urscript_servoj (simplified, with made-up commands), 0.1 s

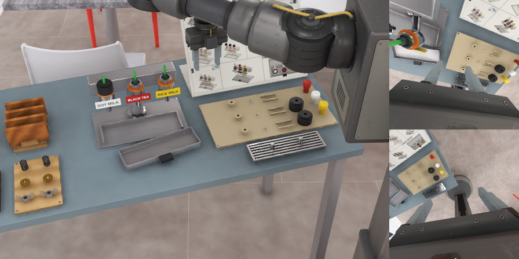R joints 145 -6 -133 103 -30 44 -158, 457 -7 448, 0 0 -100, 0 -100 0, 110. L joints 101 62 -115 105 -74 1 -28, 459 458 217, 0 0 -100, 35 -94 0, 54. Torso joints 864. Base. Camera -840 465 1131, 74 2 -67, 0 -100 -3
right: servoj([2.5358, -0.1123, -2.3177, 1.7979, -0.5159, 0.7663, -2.7529])
right: rq_move(0)
left: servoj([1.7635, 1.0865, -2.0054, 1.8361, -1.2909, 0.0177, -0.4833])
left: rq_move(129)
set_torso([0.864])
set_base([0.000, 0.000, 0.0000])

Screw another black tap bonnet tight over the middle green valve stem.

right: servoj([2.5338, -0.1123, -2.3188, 1.7977, -0.5154, 0.7649, -2.7534])
left: servoj([1.7142, 1.0219, -1.9913, 1.8600, -1.2619, -0.0123, -0.2384])
set_base([0.000, 0.000, -0.0001])
